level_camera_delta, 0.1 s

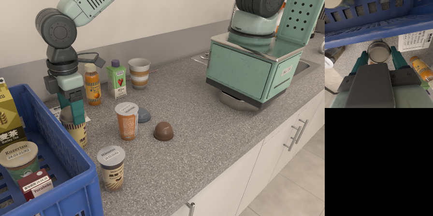R -224 375 521, -1 100 0, -66 0 75, 69. Camera 492, 3 56 83, 100 -5 0

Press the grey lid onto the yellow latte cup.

R502510501500500499492
